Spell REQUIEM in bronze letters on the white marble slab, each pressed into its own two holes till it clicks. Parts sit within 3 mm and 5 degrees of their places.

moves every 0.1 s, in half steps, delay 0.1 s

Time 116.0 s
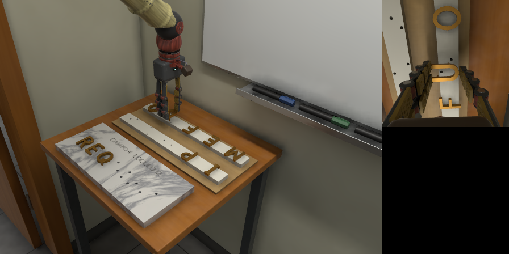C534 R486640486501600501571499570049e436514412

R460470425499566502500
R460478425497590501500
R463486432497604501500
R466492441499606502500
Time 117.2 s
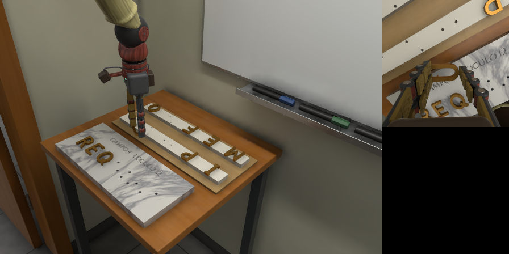C534 R465634449500600500523500403049e428482397

R469504440497604501500
R466506438498598499500
R463508434500584500500
R465512436500566500500
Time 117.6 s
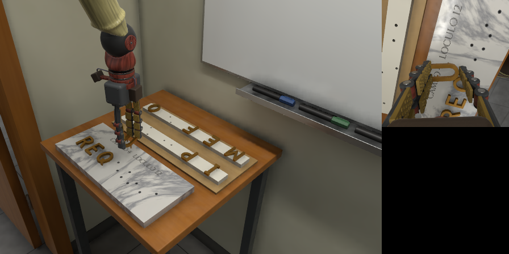C534 R458636437500600500452500412049e426477393

R470516443498540499500
R477520457498518499500
R485518474500506500500
R492514486
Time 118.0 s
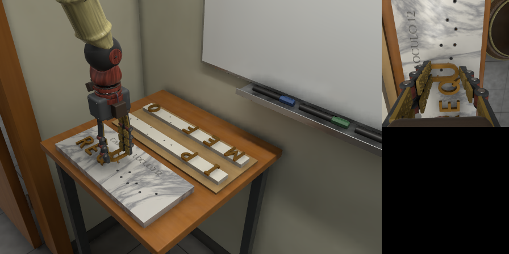C534 R452641426500600500430500428049e426476391

R497508493
R499500497500500500500
hold
hold
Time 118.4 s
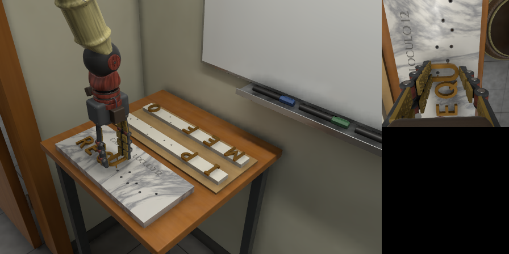C534 R452642426500600499430500428049e426477391

hold
R501500498500502500500
R502504497
R502506497
R501508498
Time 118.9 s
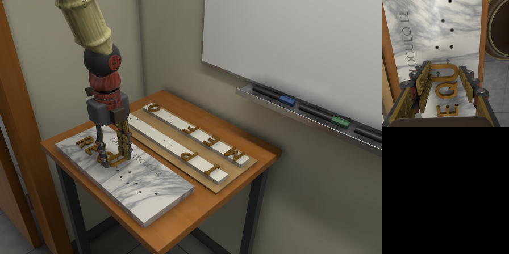C534 R452643426500600499430499429049e426478391

R499508497
R499508497
R498506499
R498506499
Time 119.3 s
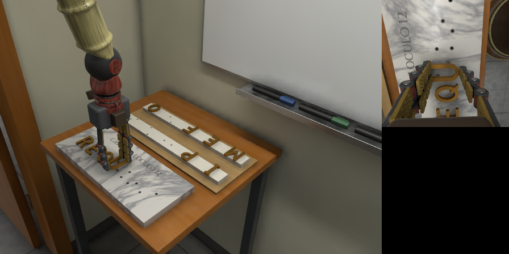C534 R452645425500600499430499429049e427479392

R501504498
R501502498
hold
hold
